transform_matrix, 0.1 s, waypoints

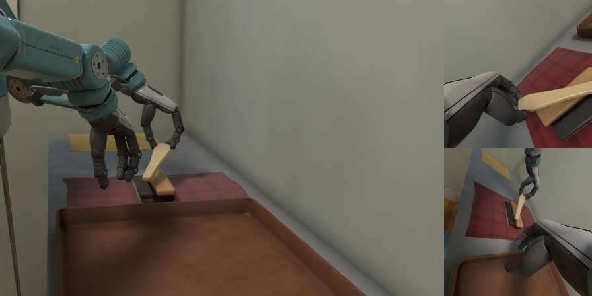R 335 -207 94, 1 0 -100, 64 77 1, 40, tips 15 19 124, 21 75 125, 4 74 125. L 468 92 90, 4 0 -100, -100 1 -4, 23, tips 15 -28 124, 22 -70 126, 4 -63 124. Base. Camera 261 -1173 353, 26 94 -21, 97 -26 3
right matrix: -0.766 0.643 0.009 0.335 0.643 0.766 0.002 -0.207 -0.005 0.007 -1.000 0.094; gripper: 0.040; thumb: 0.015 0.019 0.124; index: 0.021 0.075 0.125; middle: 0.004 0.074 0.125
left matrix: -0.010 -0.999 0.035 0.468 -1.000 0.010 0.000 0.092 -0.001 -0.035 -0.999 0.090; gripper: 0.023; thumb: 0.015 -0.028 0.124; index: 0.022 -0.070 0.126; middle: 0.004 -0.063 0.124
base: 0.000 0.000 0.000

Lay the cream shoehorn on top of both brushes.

right matrix: -0.760 0.650 0.010 0.335 0.650 0.760 0.003 -0.207 -0.006 0.009 -1.000 0.095; middle: 0.004 0.075 0.125
left matrix: -0.066 -0.997 0.038 0.453 -0.998 0.066 -0.008 0.043 0.005 -0.039 -0.999 0.078; gripper: 0.008; thumb: 0.018 -0.046 0.119; index: 0.021 -0.053 0.121; middle: 0.005 -0.062 0.124
